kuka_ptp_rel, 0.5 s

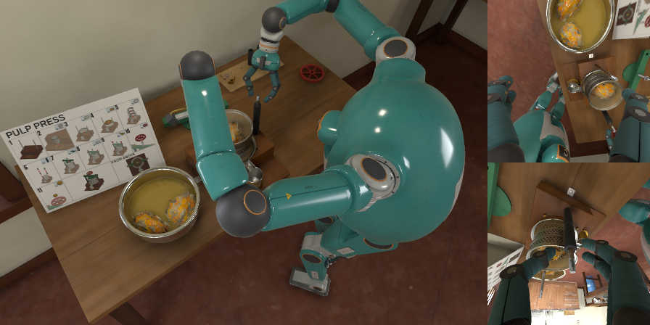R joints 91 65 -56 117 105 -76 -107, 415 -78 253, -2 41 -91, -100 1 3, 40, tips 0 -29 145, 12 28 147, -12 28 147. L joints 121 79 -77 103 -65 102 9, 440 247 377, 0 0 -100, 71 -70 0, 126, tips 0 88 137, 12 -87 139, -12 -87 139. Torso joints 452. Base. Camera 142 725 1104, 21 -52 -83, -92 -40 2

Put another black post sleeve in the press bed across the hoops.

R: PTP_REL {A1 0.79, A2 1.12, A3 1.33, A4 -0.42, A5 1.93, A6 -1.50, A7 -0.65}
R: GRIP(40.1)
